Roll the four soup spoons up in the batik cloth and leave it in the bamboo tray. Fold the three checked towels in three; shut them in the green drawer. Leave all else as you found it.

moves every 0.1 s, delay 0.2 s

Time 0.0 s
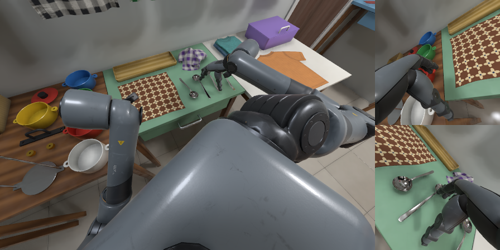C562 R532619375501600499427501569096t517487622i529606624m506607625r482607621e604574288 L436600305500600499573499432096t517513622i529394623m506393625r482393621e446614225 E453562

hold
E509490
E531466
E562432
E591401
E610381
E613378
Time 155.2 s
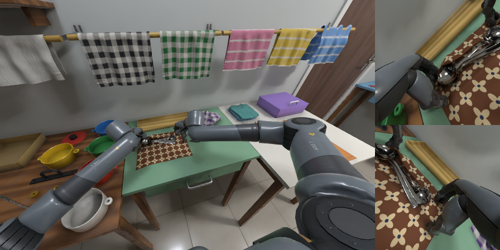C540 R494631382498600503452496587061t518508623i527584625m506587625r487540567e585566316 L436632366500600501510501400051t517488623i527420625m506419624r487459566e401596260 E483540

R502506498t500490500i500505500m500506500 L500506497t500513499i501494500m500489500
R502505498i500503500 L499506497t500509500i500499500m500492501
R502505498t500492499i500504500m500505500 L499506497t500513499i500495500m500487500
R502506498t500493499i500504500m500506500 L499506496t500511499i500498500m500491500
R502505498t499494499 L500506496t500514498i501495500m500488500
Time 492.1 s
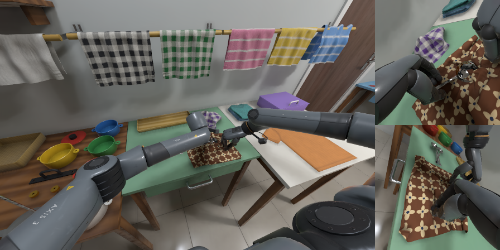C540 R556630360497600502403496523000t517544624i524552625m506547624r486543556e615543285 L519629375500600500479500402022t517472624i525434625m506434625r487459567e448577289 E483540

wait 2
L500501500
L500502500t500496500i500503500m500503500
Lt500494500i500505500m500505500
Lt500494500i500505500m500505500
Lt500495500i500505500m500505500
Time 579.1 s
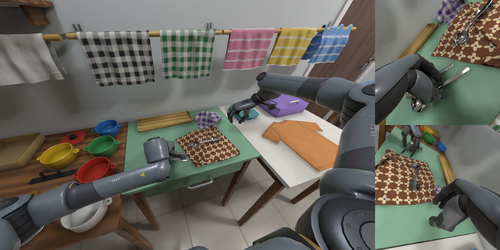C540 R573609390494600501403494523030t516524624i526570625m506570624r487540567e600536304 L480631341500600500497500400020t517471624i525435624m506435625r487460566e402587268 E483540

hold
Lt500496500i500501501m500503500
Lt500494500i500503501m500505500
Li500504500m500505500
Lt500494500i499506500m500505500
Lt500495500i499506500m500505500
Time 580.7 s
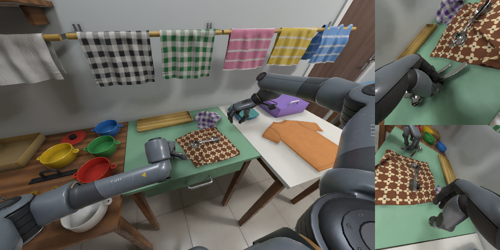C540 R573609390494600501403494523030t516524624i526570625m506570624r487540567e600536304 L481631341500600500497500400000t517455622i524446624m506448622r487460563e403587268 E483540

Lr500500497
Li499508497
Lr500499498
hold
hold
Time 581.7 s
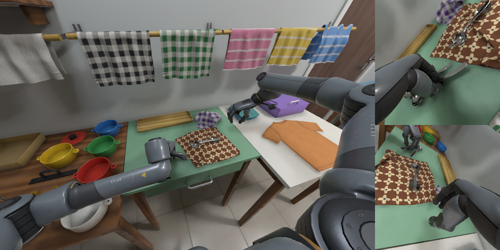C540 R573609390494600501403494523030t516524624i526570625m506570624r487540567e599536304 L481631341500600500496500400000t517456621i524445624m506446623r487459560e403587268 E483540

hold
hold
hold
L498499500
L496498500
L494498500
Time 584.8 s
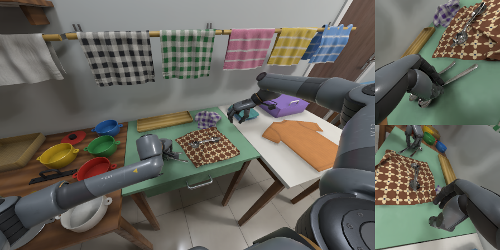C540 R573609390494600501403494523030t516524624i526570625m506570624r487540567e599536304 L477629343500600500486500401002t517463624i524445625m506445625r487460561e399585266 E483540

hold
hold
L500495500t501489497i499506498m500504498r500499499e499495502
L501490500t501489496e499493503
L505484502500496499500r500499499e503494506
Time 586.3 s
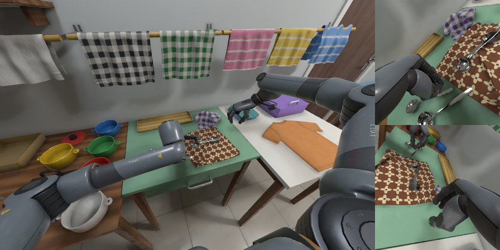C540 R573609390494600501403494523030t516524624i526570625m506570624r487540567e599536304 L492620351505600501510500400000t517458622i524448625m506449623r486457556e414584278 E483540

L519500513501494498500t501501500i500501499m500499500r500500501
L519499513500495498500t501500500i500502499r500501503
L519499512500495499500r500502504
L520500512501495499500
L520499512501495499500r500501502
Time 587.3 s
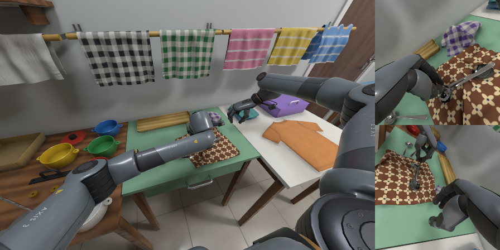C540 R573609390494600501403494523030t516524624i526570625m506570624r487540567e599536304 L514619365509600502531500405000t517460622i524448624m506448623r487459561e441580288 E483540

L514509504501497500500e515489503
L510509503500498500500e511491502
L507506502e507492502
hold
L500501500501500500500
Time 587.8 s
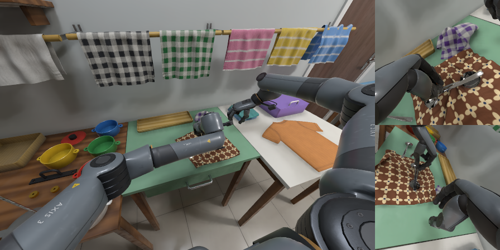C540 R573609390494600501403494523030t516524624i526570625m506570624r487540567e599536304 L522623368509599503537500407000t517460622i524448624m506448623r487459561e452575290 E483540

hold
hold
L493496496499501500500
L486493492499504501500t500500501i500499500m500498501r500500502
L477491487499506502500t500504501i500495500m500494501r500501504
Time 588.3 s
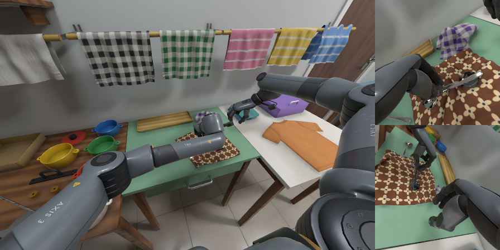C540 R573609390494600501403494523030t516524624i526570625m506570624r487540567e599536304 L522623368509599504537500407000t517460622i524448624m506448623r487459561e452574290 E483540

L470490483499508502500t500504501i501495500r500501505
L467491482499509502500t500509500i501490500m500491500r500500504
L466494481499509503500t500503500i500496500m500497500r500500502e457499493
L466497481499510503500t500506500i501494500m500495500
L467499481499511503500
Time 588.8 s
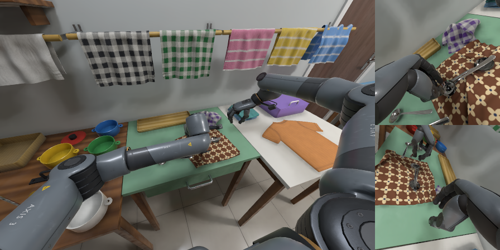C540 R573609390494600501403494523030t516524624i526570625m506570624r487540567e600536304 L508618360507600502524501403010t517466623i525440624m506440624r487460566e434576289 E483540

L466501481499511503500
L466502481499511502500
L469504482499511502500
L474505484499509502500e471496482
L480505488499507502500
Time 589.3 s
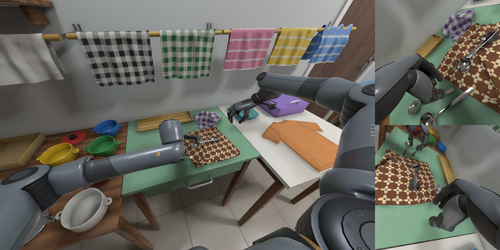C540 R573609390494600501403494523030t516524624i526570625m506570624r487540567e600536304 L489618350502600501504501400018t517470623i525436624m506436624r487460567e412576281 E483540

L487504492499504501500
L494502496499502501500
hold
hold
L500500500
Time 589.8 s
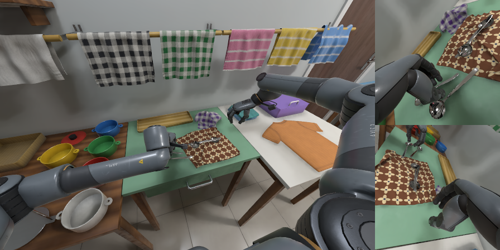C540 R573609390494600501403494523030t516524624i526570625m506570624r487540567e600536304 L482620345500600500495500400018t517471623i525436624m506436624r487460567e402575274 E483540

hold
L499501499500499500500
L499502498500496499500
L500505496500493500500
L500508495500490500500
L500510495500488500500
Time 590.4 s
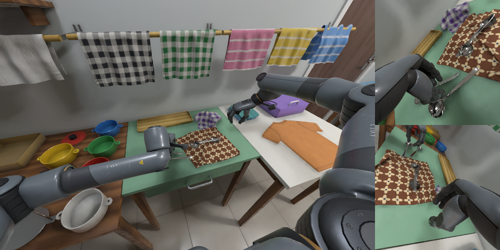C540 R573609390494600501403494523030t516524624i526570625m506570624r487540567e599536304 L481621344500600500499500400018t517471623i525436624m506436624r487460567e402576274 E483540

L500511495501487500500
L500511496500490500500
L500512497
L501510498
L500507499
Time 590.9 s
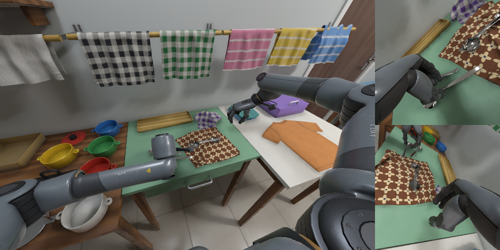C540 R573609390494600501403494523030t516524624i526570625m506570624r487540567e599536304 L481627342500600500518500402018t517471623i525436624m506436624r487460567e405580274 E483540

hold
L500501500
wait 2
Lt500497500i500501500m500502500
Lt500495500i500504500m500504500
Lm500504500
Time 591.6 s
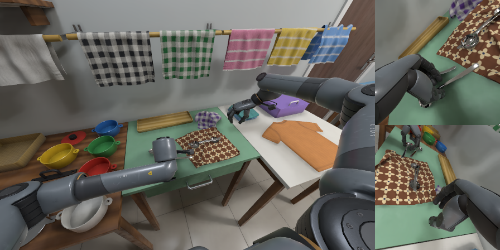C540 R573609390494600501403494523030t516524624i526570625m506570624r487540567e599536304 L482629342500600500518500402018t517471623i525436624m506436624r487460567e406582274 E483540

Lt500496500i500504500m500504500
Lt500496500i500504500m500504500
Lt500496500i500504500m500504500
Lt500496500i500504500m500505500
Lt500501500i500504500m500499500
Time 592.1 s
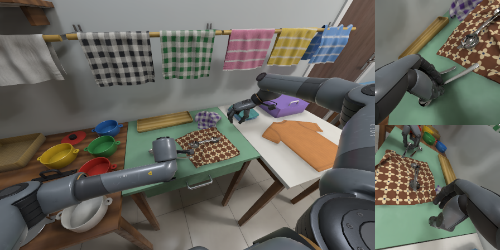C540 R573609390494600501403494523030t516524624i526570625m506570624r487540567e599536304 L482629342500600500518500402005t517464624i525442624m506442624r487460567e406582274 E483540

Li500505500m500499500
Lt501494498i500501499m500503499
Lt502484495i500504498m500507497r500500498
Lt502478492i499507497m500510496r500500497
Lt502479492i499510496m500510495r500500497
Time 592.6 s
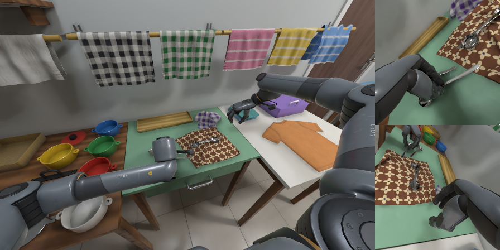C540 R573609390494600501403494523030t516524624i526570625m506570624r487540567e599536304 L482629342500600500518500402003t517463623i524445625m506444625r487460566e406582274 E483540

Lt502481493r500500497
Lt503482493m500511495r500500497
Lr500500497
Lr500500497
hold
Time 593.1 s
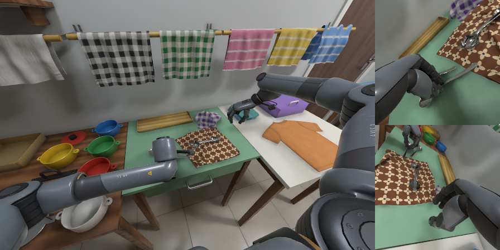C540 R573609390494600501403494523030t516524624i526570625m506570624r487540567e599536304 L482629342500600500518500402000t517460623i524444624m506445625r487460561e406582274 E483540

Lr500499498
hold
hold
L500502500m500511494r500499498
L500503500
L500503499
L500504499
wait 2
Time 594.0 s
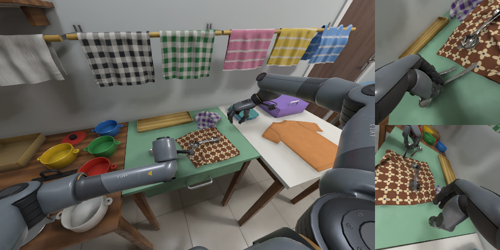C540 R573609390494600501403494523030t516524624i526570625m506570624r487540567e599536305 L482629342500600500518500402000t517460623i524444624m506445625r487458556e406582274 E483540

hold
L500502500
L500501500
L500499499e499496502
L500496499
L500494500
L499495500t502486494i500506498m500506497r500499500
L500495501t502490496i500505498m500504498
L500496500t502488495m500505498r500500501
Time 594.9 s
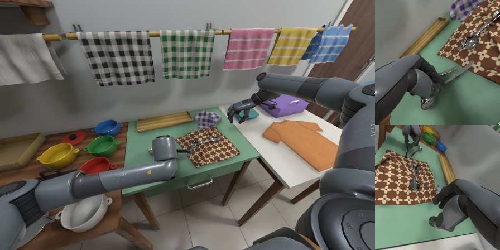C540 R573609390494600501403494523030t516524624i526570625m506570624r487540567e599536304 L482628341500600500518500402000t517456622i524447623m506449623r487458556e405580274 E483540

Lt502490496m500504498
Lt501494498i500503499m500502499r500501502
Lt501493498i500504499
Lt502492497m500503498
L500500500t502491496i500505498m500504498
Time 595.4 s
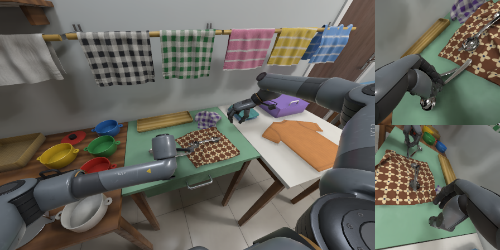C540 R573609390494600501403494523030t516524624i526570625m506570624r487540567e599536304 L482626341500600500518500402000t517456622i524446624m506449623r487458557e405580275 E483540

Lt502489496i499506498
Lt502489496i499507498m500505498
Lt502488495i499507497
Lt502487494i499508496m500506497r500499499
Li499508497
L499499501500498500500t501493498i500504499m500502499r500501502
L497499501500496500500t500504500i500498500m500495501r500502506
L496499502500494500500t500513502i501492501m500489502r500502508
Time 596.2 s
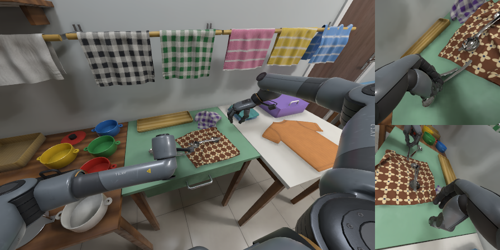C540 R573609390494600501403494523030t516524624i526570625m506570624r487540567e599536304 L482626341500600500518500402000t517455622i524446624m506450623r486457558e405580275 E483540

L495499503500494500500t500509501i500495500m500493501
L495501503500495500500t500511501i501492501m500491501r500500503
L496503502500496500500t500506500m500495500
L498505502i500497500
L499506501t500501500
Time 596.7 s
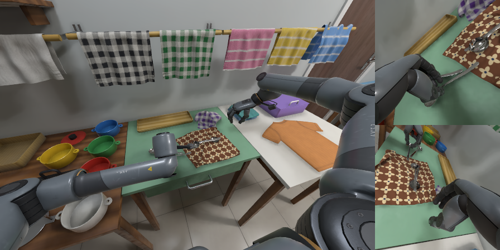C540 R573609390494600501403494523030t516524624i526570625m506570624r487540567e599536304 L479626343500600500527500404011t517467623i525439625m506440624r487460566e406581275 E483540

L500506500
L500505500
L500505500
L500505500
L500504500
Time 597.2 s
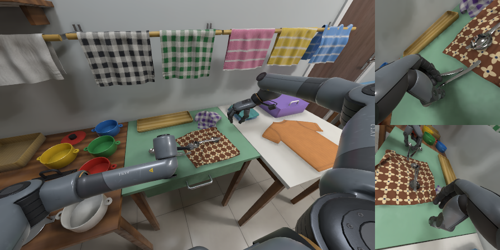C540 R573609390494600501403494523030t516524624i526570625m506570624r487540567e599536304 L479629343500600500529500404018t517470623i525436625m506436624r487460566e407582275 E483540

hold
L500501499
hold
hold
Li500501500m500501500
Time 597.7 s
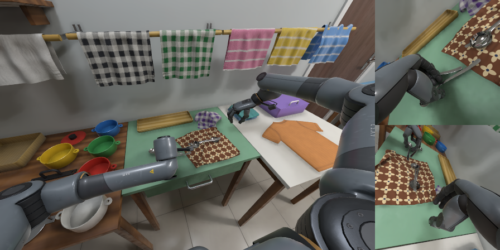C540 R573609390494600501403494523030t516524624i526570625m506570624r487540567e599536304 L479631343500600500529500404018t517470623i525436625m506436624r487460566e407583274 E483540

Lt500496500i500505500m500505500
hold
Lt500496500i499505500m500505500
Lt500496500i499505500m500505500
Li499505500m500505500
Lt500496500i499506500m500505500
